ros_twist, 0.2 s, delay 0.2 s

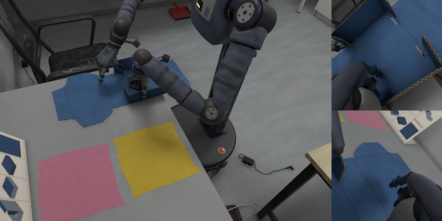R 513 -60 846, 5 3 -100, 84 53 6, 75, tips 16 -15 121, 15 106 123, 7 44 74, -10 40 66, -22 39 60. L 398 83 835, -2 35 -94, -6 93 35, 26, tips 11 -33 122, 15 -104 123, 6 -44 74, -10 -40 66, -22 -39 60. Base. Camera 621 798 1633, -27 -58 -77, -93 36 6

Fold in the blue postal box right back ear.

right_twist: {linear: {x: -0.040, y: -0.047, z: -0.010}, angular: {x: 0.02, y: 0.03, z: -0.08}}
right_gripper: {position: 0.077}
right_thumb: {thumb_x: 0.000, thumb_y: 0.000, thumb_z: 0.000}
right_index: {index_x: 0.000, index_y: 0.000, index_z: 0.000}
right_middle: {middle_x: 0.000, middle_y: 0.000, middle_z: 0.000}
right_ring: {ring_x: 0.000, ring_y: 0.000, ring_z: 0.000}
right_little: {little_x: 0.000, little_y: 0.000, little_z: 0.000}
left_twist: {linear: {x: 0.000, y: 0.000, z: 0.000}, angular: {x: 0.00, y: 0.00, z: 0.00}}
left_gripper: {position: 0.024}
left_thumb: {thumb_x: 0.000, thumb_y: 0.000, thumb_z: 0.000}
left_index: {index_x: 0.000, index_y: 0.000, index_z: 0.000}
left_middle: {middle_x: 0.000, middle_y: 0.000, middle_z: 0.000}
left_ring: {ring_x: 0.000, ring_y: 0.000, ring_z: 0.000}
left_little: {little_x: 0.000, little_y: 0.000, little_z: 0.000}
cmd_vel: {linear: {x: 0.000, y: 0.000}, angular: {z: 0.00}}
